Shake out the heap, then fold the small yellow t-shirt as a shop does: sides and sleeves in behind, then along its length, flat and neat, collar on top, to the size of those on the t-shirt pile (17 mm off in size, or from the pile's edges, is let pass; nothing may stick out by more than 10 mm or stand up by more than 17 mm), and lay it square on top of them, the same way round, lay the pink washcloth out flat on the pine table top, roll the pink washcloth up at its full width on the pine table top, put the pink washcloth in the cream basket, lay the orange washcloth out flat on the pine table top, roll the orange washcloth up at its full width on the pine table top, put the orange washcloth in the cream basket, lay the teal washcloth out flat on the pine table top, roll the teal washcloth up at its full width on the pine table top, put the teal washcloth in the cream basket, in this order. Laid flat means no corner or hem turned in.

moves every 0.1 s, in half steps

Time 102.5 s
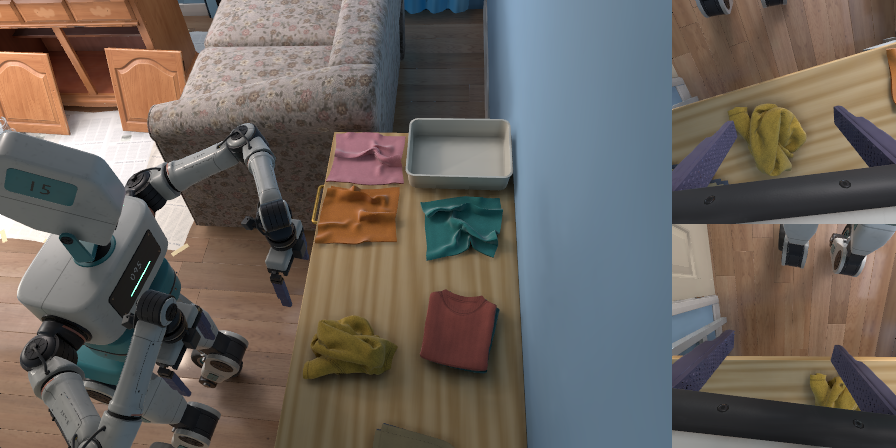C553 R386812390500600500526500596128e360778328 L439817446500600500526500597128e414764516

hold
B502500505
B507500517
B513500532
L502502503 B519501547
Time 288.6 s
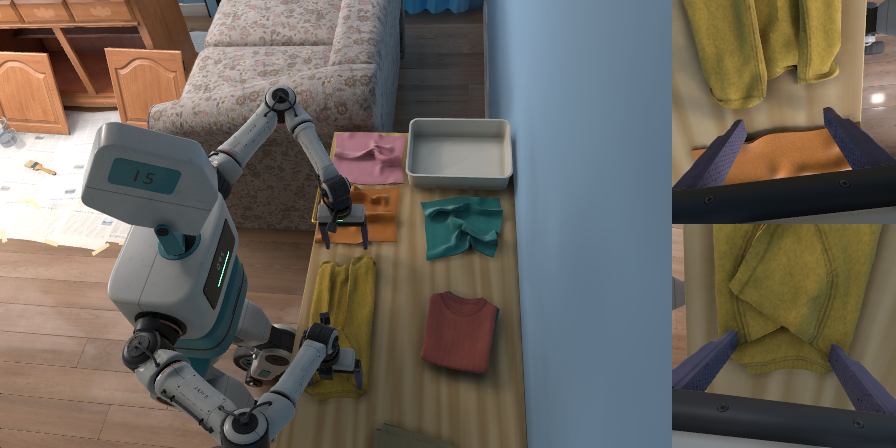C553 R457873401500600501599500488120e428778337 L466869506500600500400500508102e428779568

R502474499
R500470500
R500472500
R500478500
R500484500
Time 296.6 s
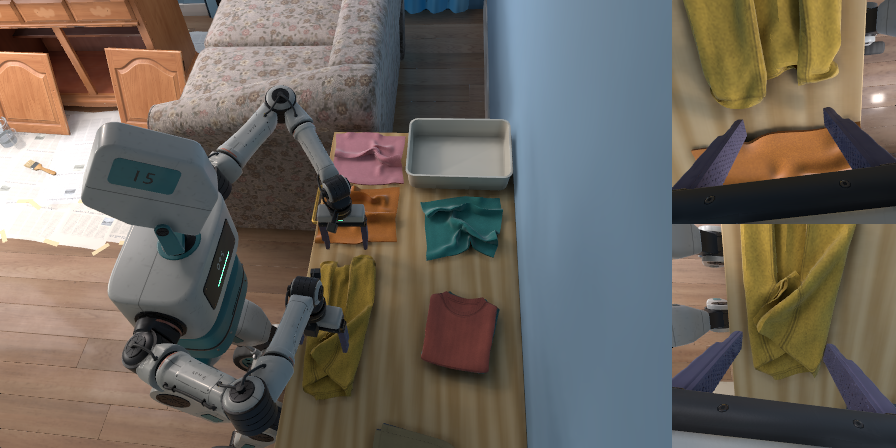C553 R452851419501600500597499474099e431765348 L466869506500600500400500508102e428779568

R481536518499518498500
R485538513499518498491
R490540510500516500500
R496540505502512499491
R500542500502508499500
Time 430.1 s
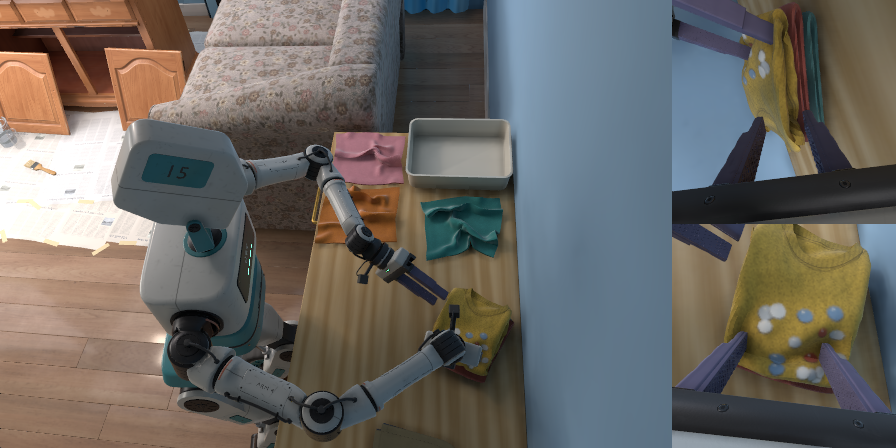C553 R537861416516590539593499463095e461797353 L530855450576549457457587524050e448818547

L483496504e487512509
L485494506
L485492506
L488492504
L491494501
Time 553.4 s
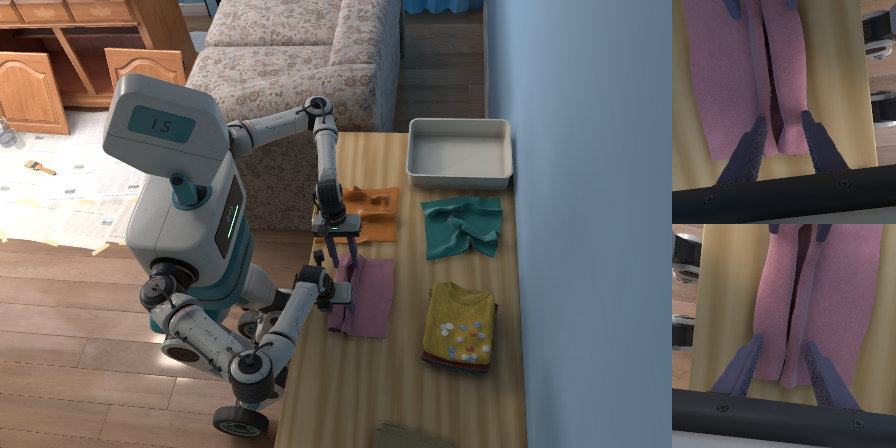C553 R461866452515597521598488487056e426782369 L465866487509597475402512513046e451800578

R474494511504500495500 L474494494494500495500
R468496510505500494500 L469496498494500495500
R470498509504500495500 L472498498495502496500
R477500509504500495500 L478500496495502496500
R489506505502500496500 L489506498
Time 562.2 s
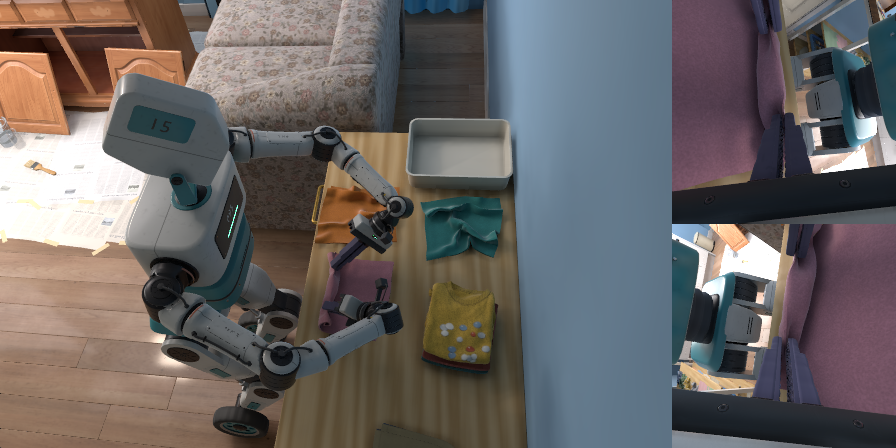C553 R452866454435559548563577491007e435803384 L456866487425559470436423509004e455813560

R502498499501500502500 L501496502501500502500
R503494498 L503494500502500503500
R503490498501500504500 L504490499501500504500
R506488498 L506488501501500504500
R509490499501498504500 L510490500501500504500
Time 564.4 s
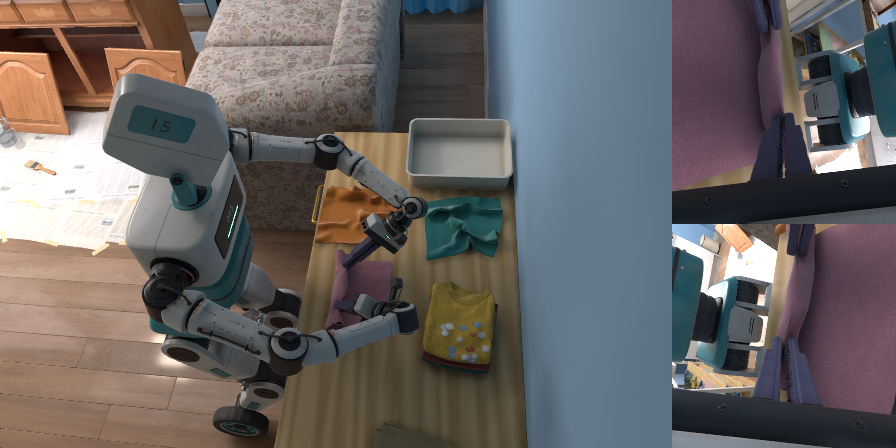C553 R461864453434558548562578492007e439803392 L465864486423558472438422508004e458811550

R520510498494496482500 L522510497500502480500
R520512498493496476500 L519512496500504476500
R519512499492496471500 L518510497500504473500
R514510500492496471500 L515510497501504470500
R512508499492498471500e491468470 L510510497501502470500
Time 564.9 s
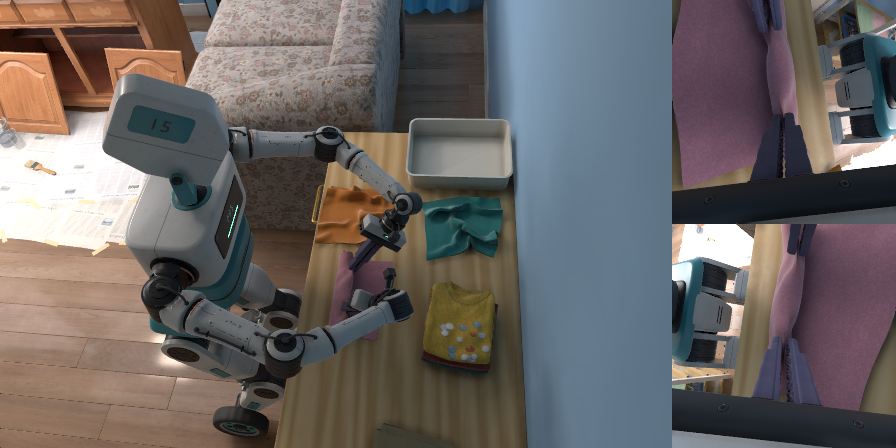C553 R466867453448575540579560489007e439798389 L470867485439575475421439510004e458807554

R510508500493498470500e491468470 L509508499501502470500
R507506500493498470500 L507506500501502470500e497480534
R506506498492498471500 L506506498501502470500
R506506498492498471500 L507506500498502470500
R504506499493500470500 L506508501498502470500
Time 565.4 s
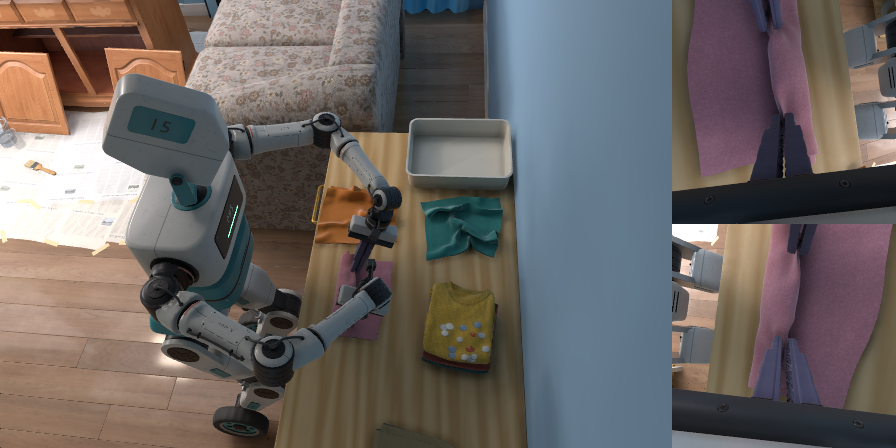C553 R467868453470590533593535488007e435790381 L472868485463589475407465512004e457803563

R504504499495500472500 L502504499499500474500
R503502500495500476500 L500502497498500477500
R503502500497500482500 L503502500499500481500
R500502500498500487506 L503502500500500486500
hold
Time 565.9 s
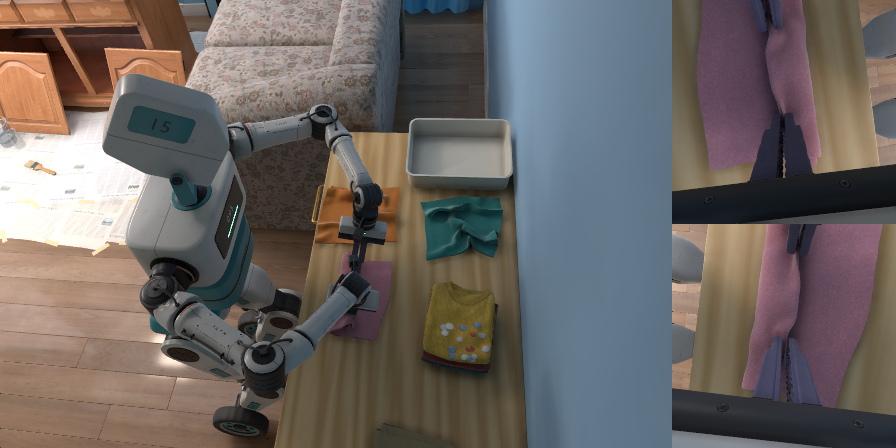C553 R468869453487594530598517487007e432785375 L472869484479595475402482513004e455801570

hold
L500500500
hold
hold
hold
R504500499498498494519 L504500499500500493522
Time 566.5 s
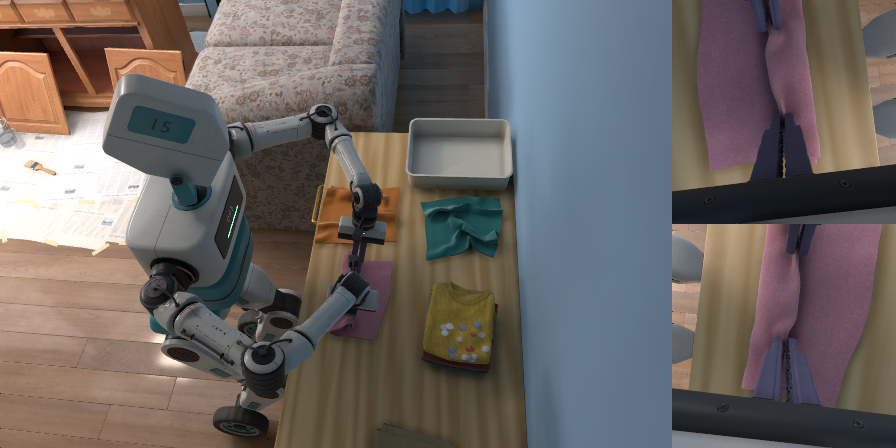C553 R468869453488595530598517487007e432785375 L472869484480595475402483513004e455800570

R509498499496498488500 L507500500501500487500
R509496499497500485500 L510498500500502486500
R509496499498500487500 L509498499498502487500
R506498498 L504498499499500491500
R503500500500500497500
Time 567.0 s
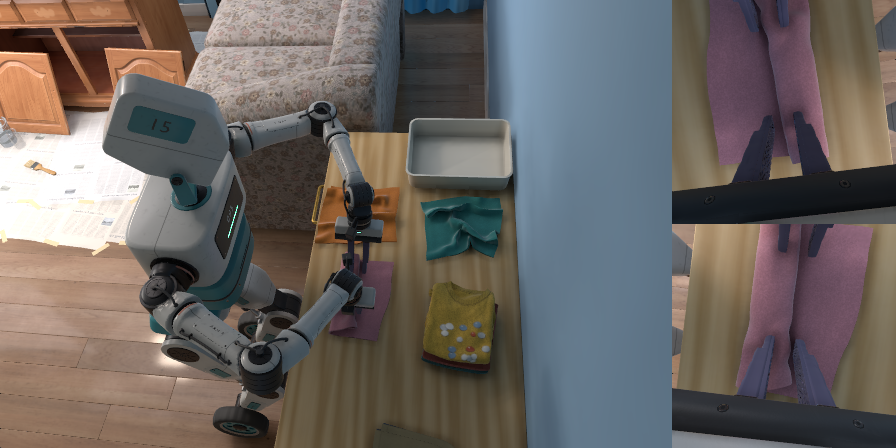C553 R470868452497596528599507487026e431783374 L474868484490596474401493513026e454799572

hold
hold
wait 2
R500492500499500498522 L500492500498500497522
R500486500498500494500 L500486500498500494500
R497480500497500490500 L500480500497500490500
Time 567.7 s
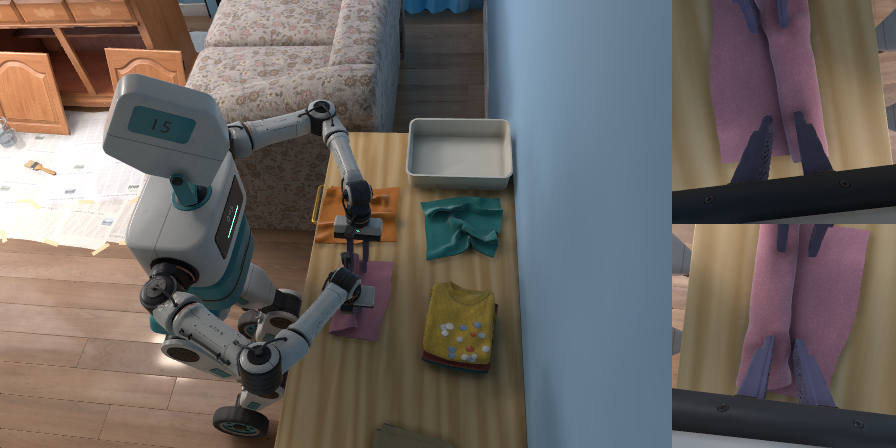C553 R470867453499596528599505487026e430782374 L474867484492596473401496513039e454799573

R494480499498500487500 L497478500498500487500
R491482501498500484500 L490482500498500484500
R487488502500500483500 L487490502498500484500
R482494503498500484500 L483494504498500484500
R481496501497500485500 L481496504498500484500
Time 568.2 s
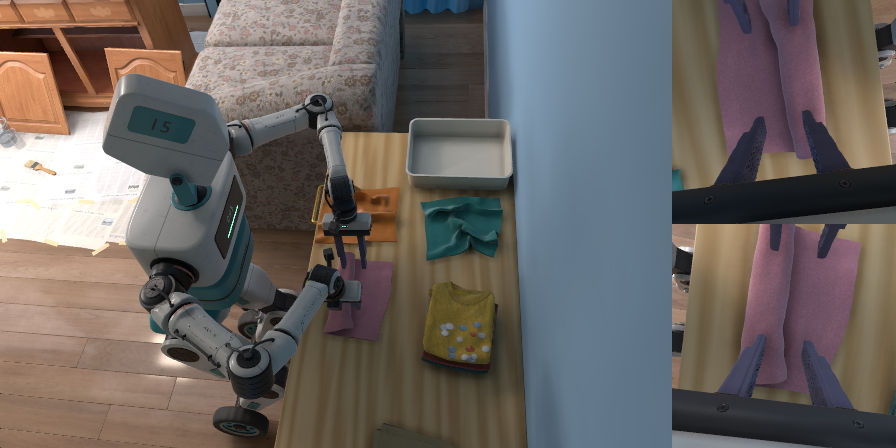C553 R467863453513596526599490487048e427778370 L472863485506596471401511513048e452796578

R481498501499500488500 L482498503498500487500
R485498503500500493500 L486498500497500492500
R492498503499500496500 L490500500
hold
hold
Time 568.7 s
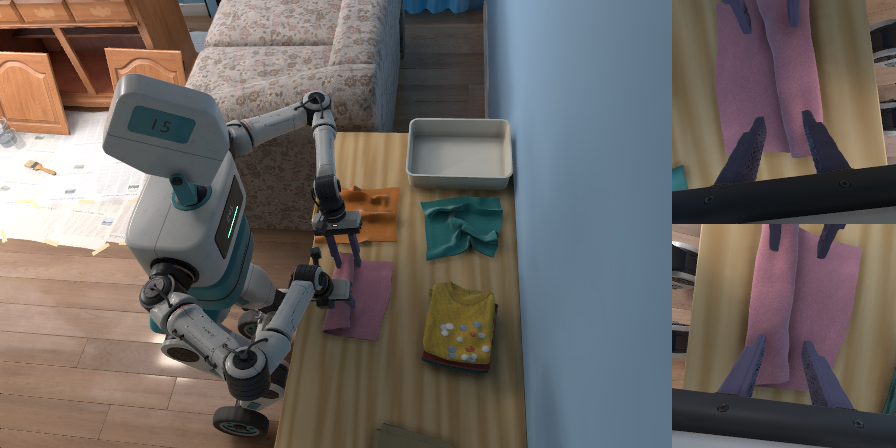C553 R464862453520595525598483487048e425777369 L468862485513594470402518513048e451797580

hold
R507500495500500503479 L510500497501500502479
R516502491 L520500498502500503500
R523502488499500506500 L531500495503500505500
R530502486500500507500e506496508 L538502495503500505500
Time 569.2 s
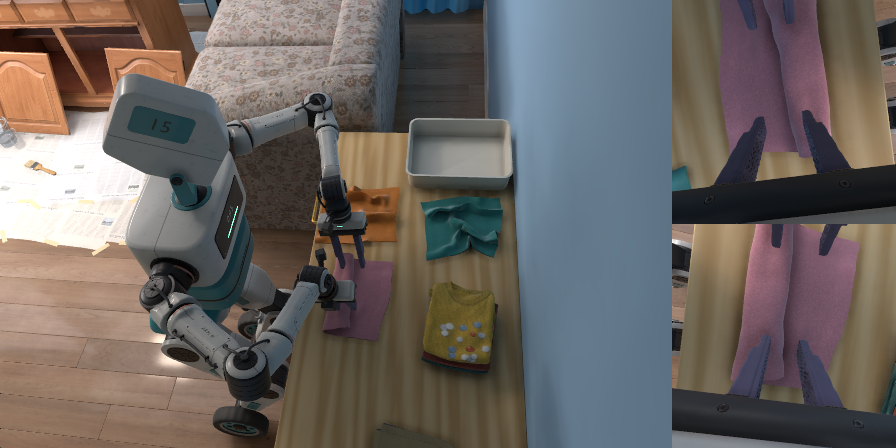C553 R467863452518595524598485487027e426777369 L472863484510595471402515513048e452796578

R533504484499500508500e508496511 L544504493505500507500
R533506484499500508500e510504510 L544506493505500507500e516492471
R531508485499502508500e510508510 L539506492503500508500
R527508486497502507500e512508513 L534506493503500508500
R523510488497500507500 L531510495505500507500
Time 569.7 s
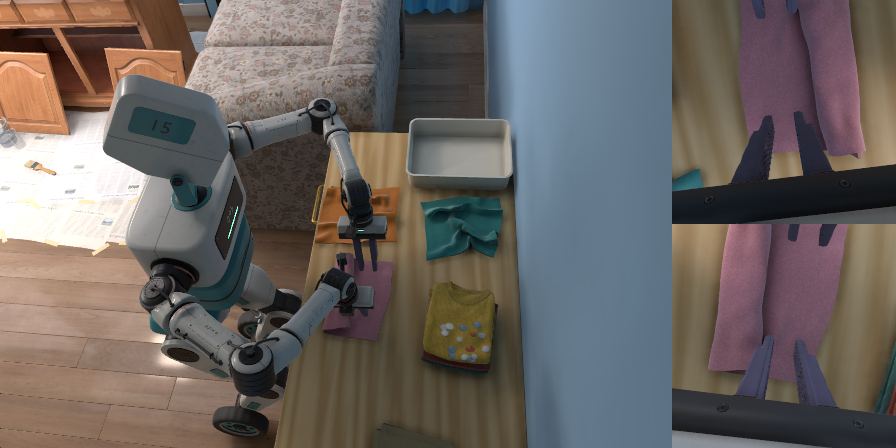C553 R475864447510597523599493486027e428778372 L483864482503597475401507514027e456796570

R522512489499500508500 L528512495505500507500
R519514492499500508500 L524514495505500507500
R515518494499500506500 L519518496503500505500
R511526495500500503500 L515526497502500503500
R509530496500500503500 L512530496
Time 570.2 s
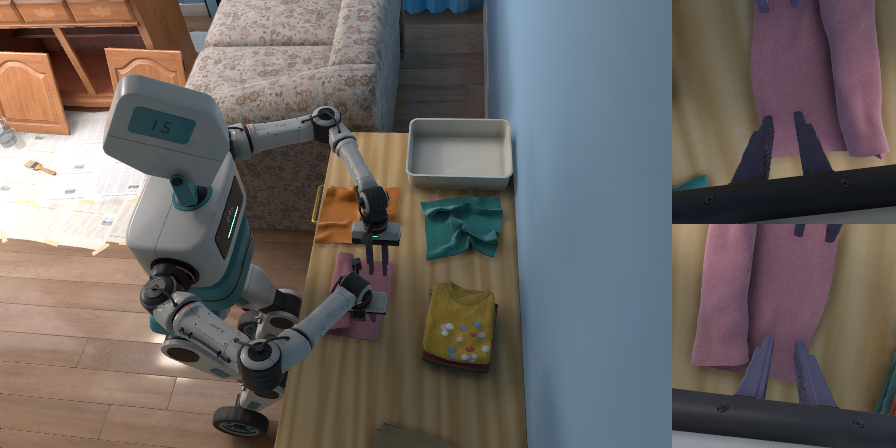C553 R480869445504597522599499487027e431782375 L489869481498598478401501514027e458798563

R506528498 L508528497
R503520498 L504520499498500501500
R500512497 L502510499
R500504500 L500504500500498500500
L500502500
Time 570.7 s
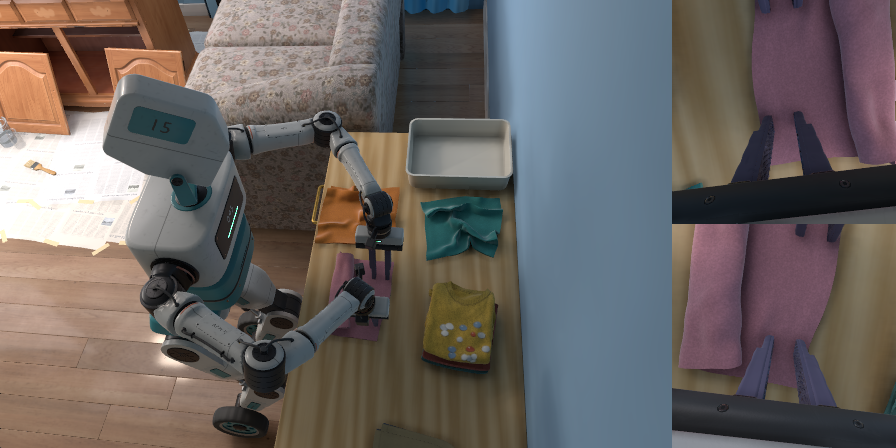C553 R481874445503597522599500487027e432784376 L490873481497598478401500514027e458800562

hold
hold
R500502500 L500504500
R500504500
L500506500
R500504500
L499506498
hold
R500506500
L500508500
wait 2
R500504500501500502491 L499508498500500500491
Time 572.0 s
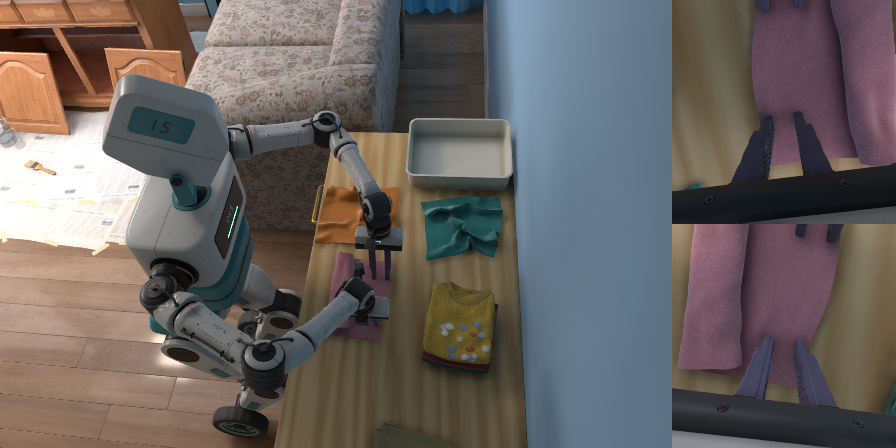C553 R481874445503597522599500487027e432784376 L490874481497598478401500513027e458800562

R500506500 L499506498
hold
L500506500500500503491
R500504500500500500492
L501508502500500500496
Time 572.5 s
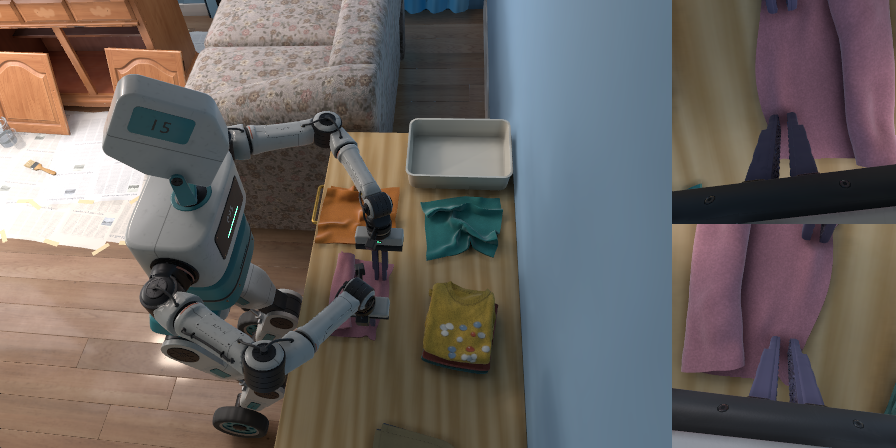C553 R481874445503597523599500487011e432785376 L490873480497598478401500513010e458800561

R500506500498500501495
L500506503500500500497
R500506500500502500497
L498508501
hold
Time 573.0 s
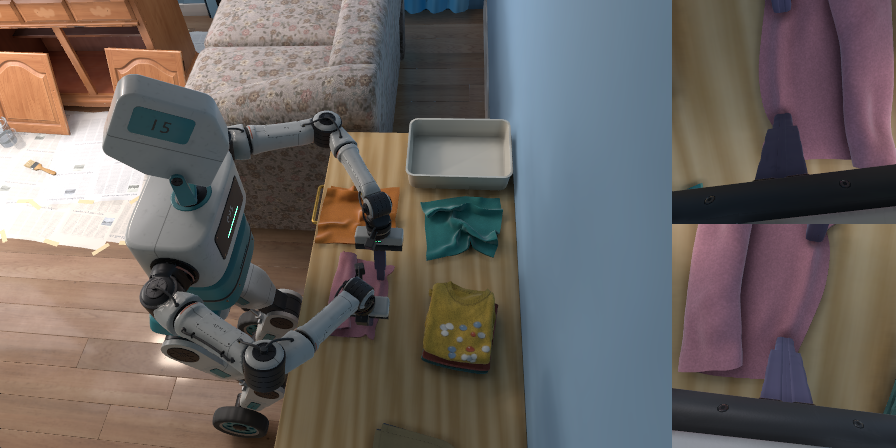C553 R481874445503597522599500486000e432784376 L491873480498597478401501514000e458800562

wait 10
R497502500 L498504501501500502500
R497498500500498503500 L498500504
R497494500 L498496504501500502500
R498492501 L498492504501500502500
R498492501
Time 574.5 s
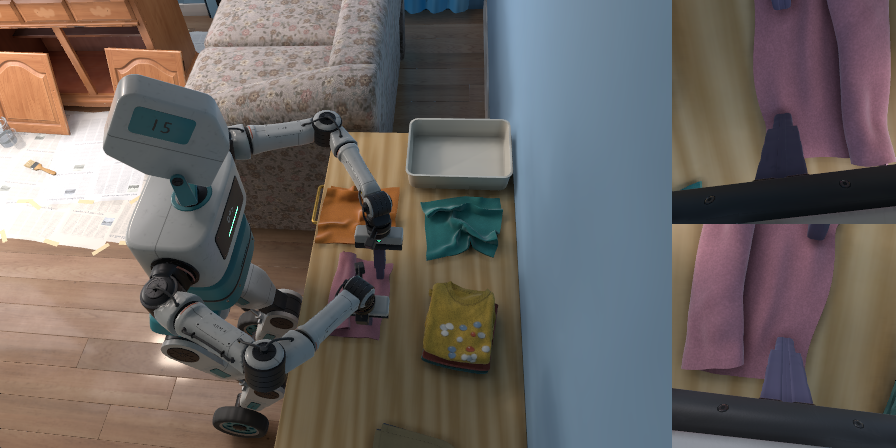C553 R480872445502598522599501487000e432784376 L490873481497598479401500514000e458800562

hold
hold
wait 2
R500500500500500500540 L500500500500500500540
L500498500
L499498498499500498500
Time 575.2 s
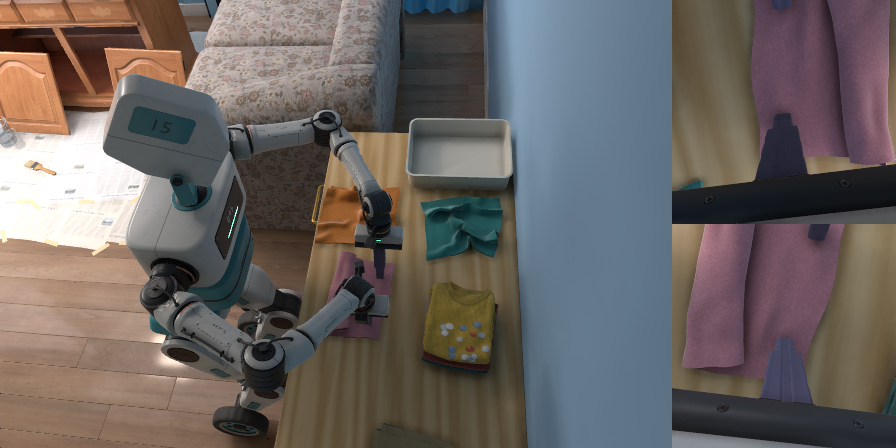C553 R480872445502598522599501487000e432784376 L490872481497598479401499514000e458799562

R500498500502500499500 L499498498
hold
hold
hold
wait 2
R500504500 L500502500
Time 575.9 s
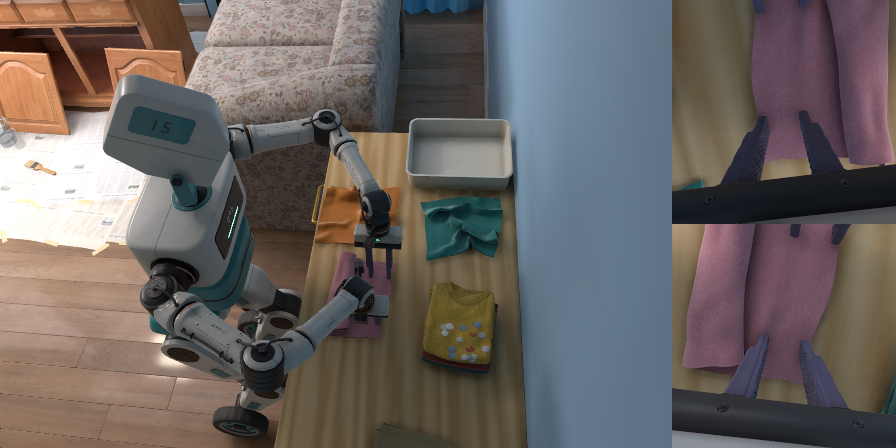C553 R480872445503597523599500487040e432784375 L490872481497598478401500514040e458799562

R500506500499500498500 L500504500
R500508500 L500506500498500501500
R500506500 L500506500
R500506500 L500506500
R500506500 L500506500
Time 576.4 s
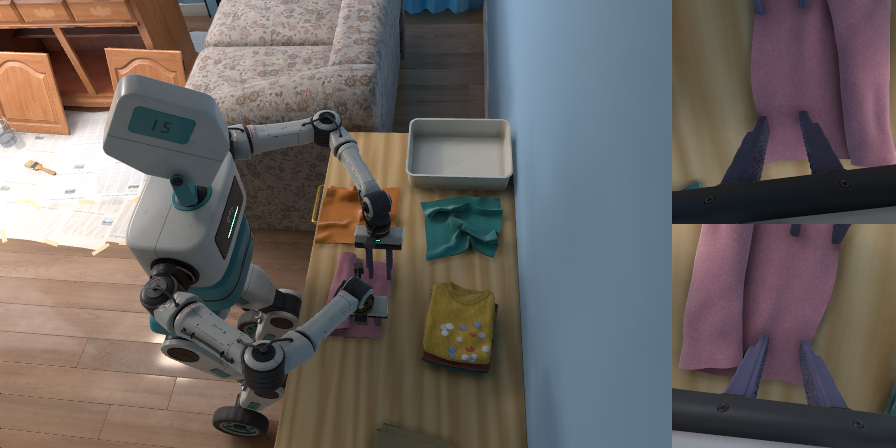C553 R480873445503597522599500487040e432784376 L490873481497597477401500514040e458800563

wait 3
R500504500 L500504500
hold
R500504500498500501500 L500506500
R500506500
hold
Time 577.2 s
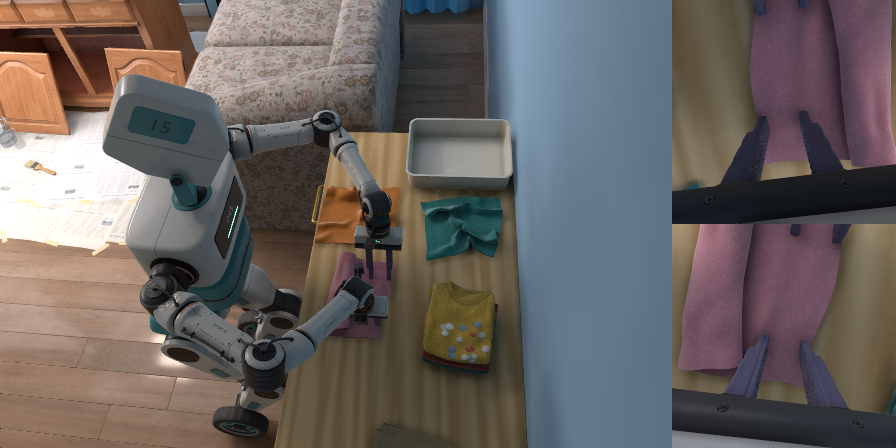C553 R480874445503598522599500487040e432784376 L490873481497597477401500514040e458800563

L500506500
hold
R500506500
hold
hold
R500506500500500500491 L500506500501500502491
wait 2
L500508500500500500491
R500506500500500500491
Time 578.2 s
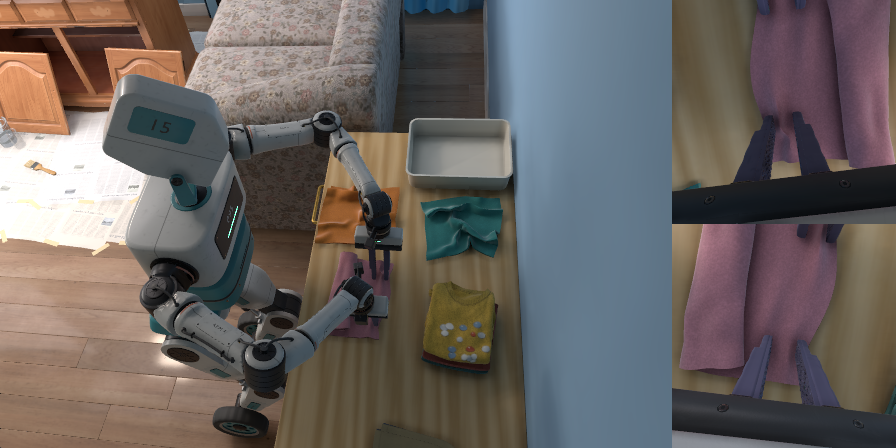C553 R480874445503598522599499487031e432784376 L490874481497597478401500514024e458800562

L498506501500500500491
R500506500501500502491
L500506500501500502493
R499506498500500500494
L498508501500500500497
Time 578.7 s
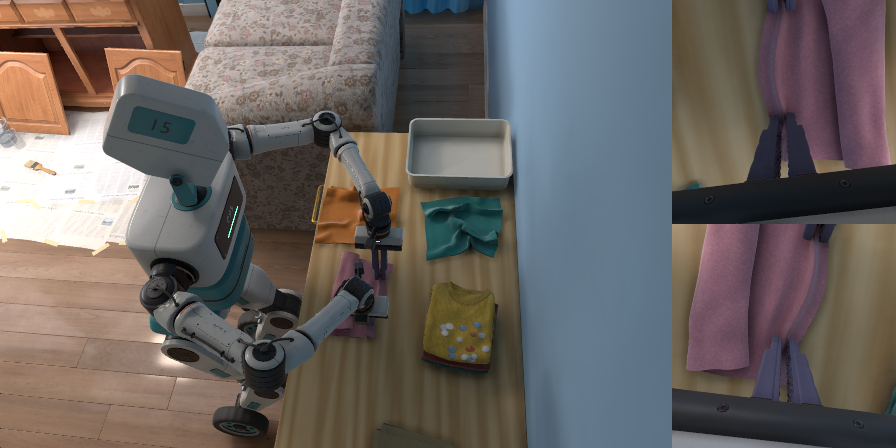C553 R481874445504597522599499487008e432784376 L490874481497597478401500513008e458800562

R497508500500500500497
L498506501500500503497
R497506500
hold
R497508500500500503497
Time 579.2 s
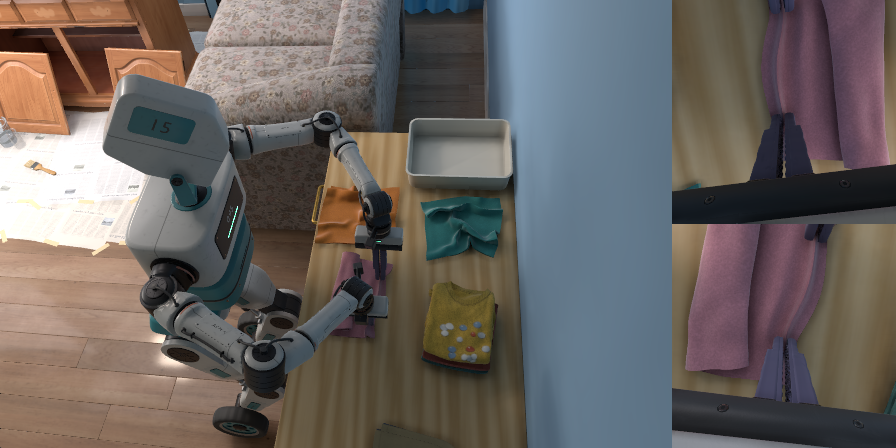C553 R481874445504597522599499487004e432784376 L490873481497597477401500513004e458800562

hold
R497506500
hold
hold
hold
R497508500
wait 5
R497496500500502500500 L496496501502500499500
R499482498500502497500 L497482502502498496500
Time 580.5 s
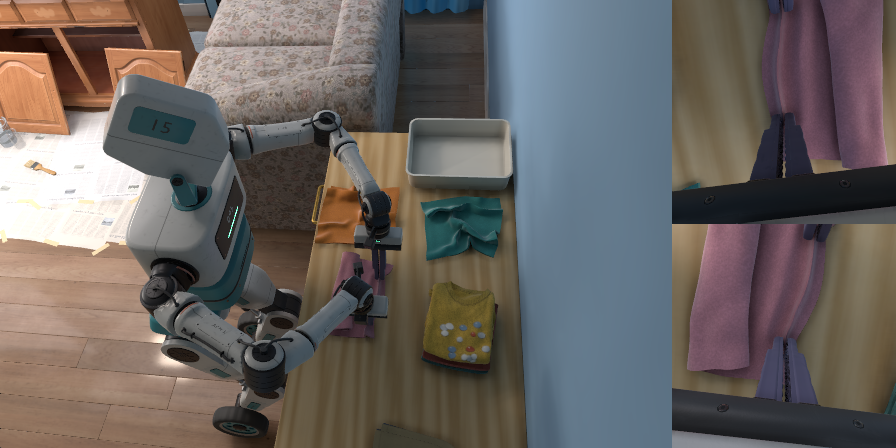C553 R480873445504598522599499486004e432784376 L490873481497597478401500513004e458800562

R502462499501500494500 L498464501501498492500
R504448499499500491500 L498450501499500491500
R507440500497500490500 L500440503499500488500
R508436501498500487500 L501436502498500487500
R508434501497500485500 L504432502498500484500
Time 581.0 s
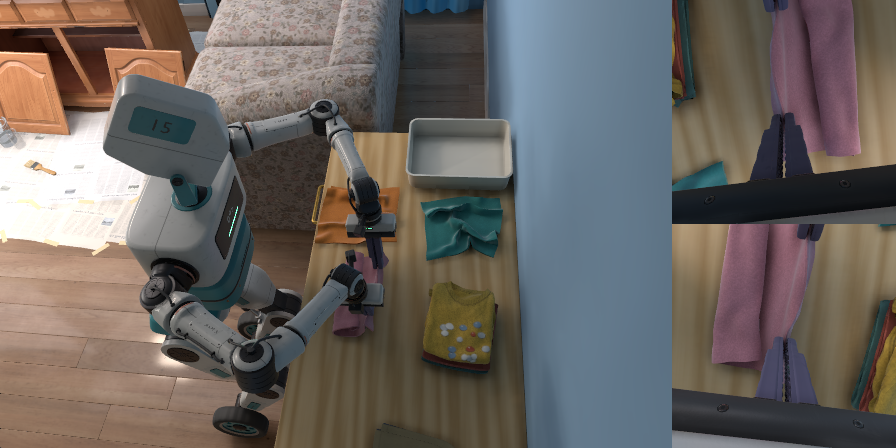C553 R482858445514597521598489486004e429777373 L490858481508597477401511513004e457793567

R508432501497500482500 L504432502498500484500
R511432502497500482500e483460493 L505434504497500482500
R513432501497500482500 L507434503497500482500
R512434503497498482500 L507432503499500481500
R512434503497498482500 L508432501499500481500
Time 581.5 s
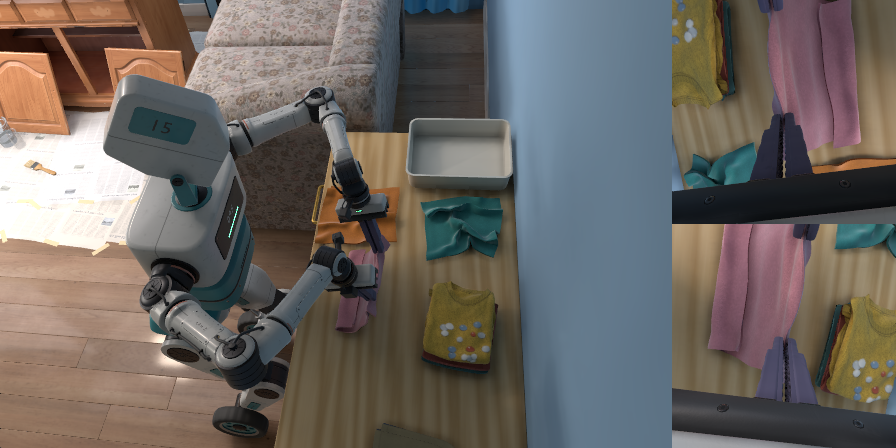C553 R485839446530594519595472487004e424767371 L491839482525594475405528512004e456785571

R514434500497500482500 L510434500498500484500
R516432501498500484500 L511434502498502484500
R518432502498500484500 L513432501497502482500
R518434502497500482500e487468502 L514434502497500482500e492464506
R520434500497500482500e488470504 L516434501498500484500
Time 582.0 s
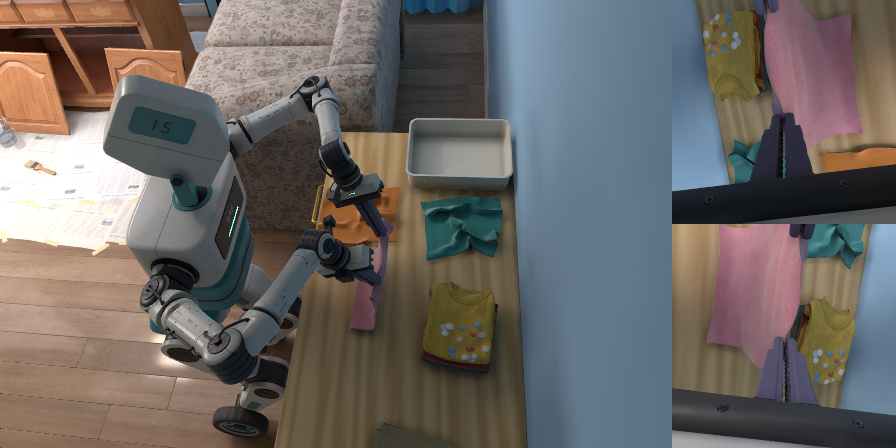C553 R490820446544588517590457488004e421760371 L495820482539588472411543512004e454777573

R520434500498500484500e488474504 L517434500498500484500
R520440500498500484500 L517440500500500486500
R517446500498500487500 L517446500500500486500
R514458500497502490500 L514458500499500488500
R510470500500500493500 L511470502499500491500
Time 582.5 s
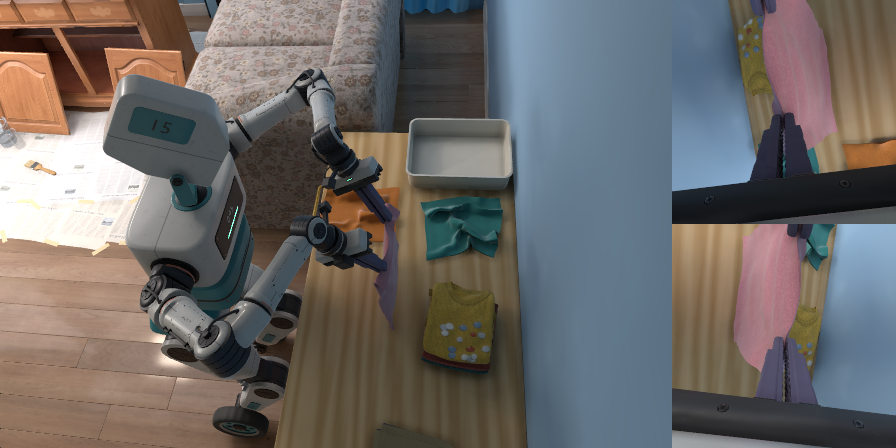C553 R494806446554583515584447488004e418754372 L499806482549583471416554512004e452770573

R506486501499500496500 L506484501
hold
hold
R500500500
hold
